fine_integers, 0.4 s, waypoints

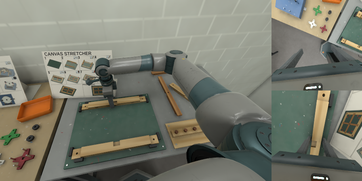R 573 -76 19, -1 0 -100, 97 -26 -1, 54. L 340 434 302, 0 -1 -100, 28 -96 0, 128. Base. Head -25 46. Camera 128 -32 565, 63 -29 -72, -42 -91 0
57297,-7641,1878,-24871,-19160,149,5364,34037,43394,30152,31051,4419,-59,12800,0,0,0,-4352,8012

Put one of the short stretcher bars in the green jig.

57022,-8720,5644,-25151,-18860,0,5365,34037,43386,30157,31046,4419,-55,12800,-3,-14,0,-4347,8015
